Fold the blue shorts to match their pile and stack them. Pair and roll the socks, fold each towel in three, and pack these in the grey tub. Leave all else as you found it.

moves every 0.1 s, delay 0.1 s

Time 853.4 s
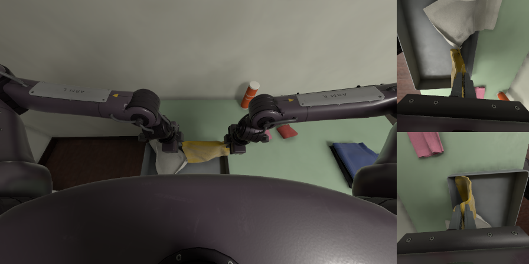C562 R532644307490598517500517401005e607546291 L477639306517597517500483598003e396549298 E500562

R500517487499500499500 L500517486499499501500
R499518487499501499500 L500518487499499501500
R500519487499501498500 L500519488499500501500e507510503
R500518488 L499519489499500502500e508508505
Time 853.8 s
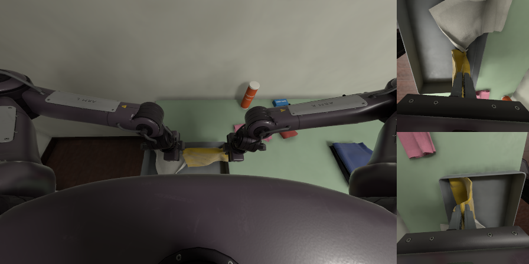C562 R532653301491598515500515401005e604551293 L477647301516598515499485599003e398554299 E500562

R500515492499500499500 L499515492
R500511494 L500510494499500501500
L500505496
R500500498
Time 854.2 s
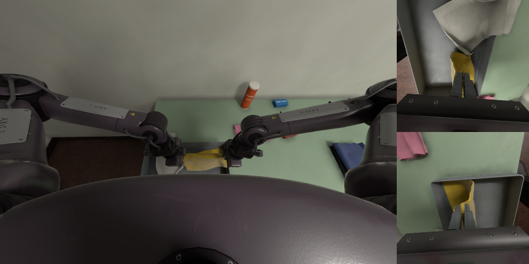C562 R532659298493599514500514401005e603555294 L477653298513598514500486599003e400557300 E500562

R500499499
hold
hold
hold
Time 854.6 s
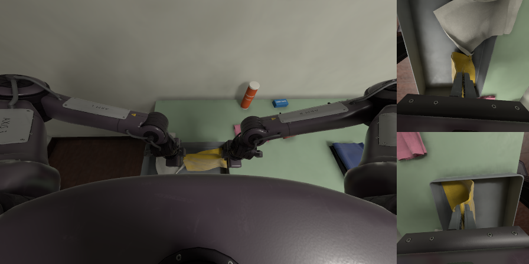C562 R532659298493599514500514401005e603555294 L477653298513598514500486599003e400557300 E500562

hold
hold
hold
R499497503498500498500 L500502497499499501500
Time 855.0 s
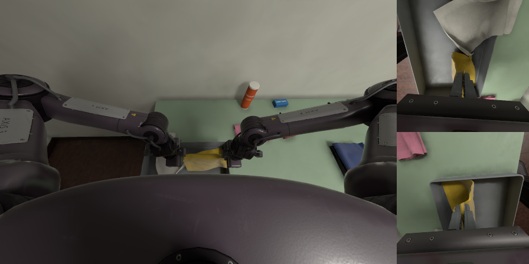C562 R532659298493599514500514401005e603555294 L477653298513598514500486599003e400557300 E500562

R499496507496500497500 L500506496497499502500
R499497510496501497500 L500509498496500502500
R500500511497501498500 L500511501496500501500
R500506511497500499500 L500513505497500501500
